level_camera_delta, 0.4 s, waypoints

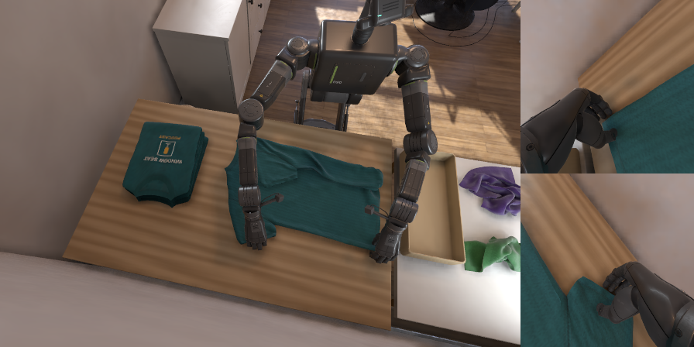R -12 1054 196, 0 100 0, 19 0 -98, 32, tips 15 23 124, 21 70 125, 4 71 126, -13 71 122, -28 73 109. L 422 1054 147, 0 100 0, 26 0 97, 27, tips 15 -26 124, 21 -68 125, 4 -68 125, -12 -69 121, -28 -71 109. Base. Camera 1070, -1 92 40, 100 1 0

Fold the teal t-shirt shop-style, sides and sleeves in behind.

R499502503500500500489t500505500i500494500m500493500r500493500l500493500 L502503503500500500489t500495500i500505500m500507500r500505500l500507500 B500500500
